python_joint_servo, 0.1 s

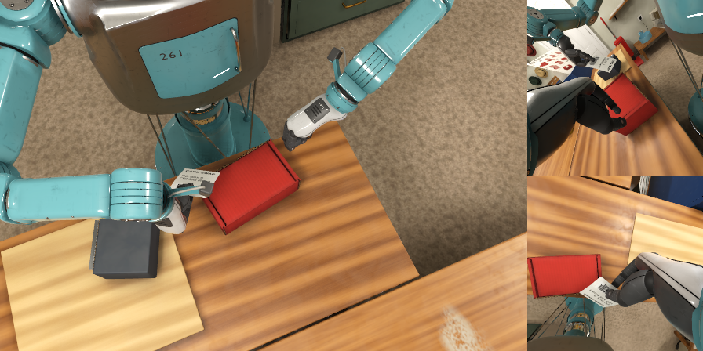R joints 86 36 -70 105 95 -102 103, 408 -102 177, -64 42 -64, 54 -36 -76, 0, tips 15 40 123, 17 52 125, 6 45 64. L joints 70 68 -73 133 91 -47 -22, 363 142 120, 2 -14 -99, -19 97 -14, 3, tips 15 -33 124, 16 -60 125, 6 -43 74. Torso joints 269. Base. Camera 705 -64 930, -34 13 -93, 37 93 -1
right.servo_j([1.494, 0.626, -1.216, 1.833, 1.664, -1.781, 1.797])
right.gripper.move(0.000)
right.move_thumb(0.015, 0.040, 0.123)
right.move_index(0.017, 0.052, 0.125)
right.move_middle(0.006, 0.045, 0.064)
left.servo_j([1.225, 1.183, -1.279, 2.313, 1.587, -0.814, -0.385])
left.gripper.move(0.003)
left.move_thumb(0.015, -0.033, 0.124)
left.move_index(0.016, -0.060, 0.125)
left.move_middle(0.006, -0.043, 0.074)
torso.move(0.269)
base.move(0.000, 0.000, 0.000)

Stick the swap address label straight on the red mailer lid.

right.servo_j([1.535, 0.518, -1.290, 1.755, 1.664, -1.764, 1.668])
right.move_thumb(0.016, 0.045, 0.122)
right.move_index(0.017, 0.048, 0.123)
left.servo_j([1.197, 1.208, -1.278, 2.332, 1.601, -0.757, -0.414])
left.move_thumb(0.015, -0.033, 0.125)
left.move_index(0.015, -0.060, 0.125)
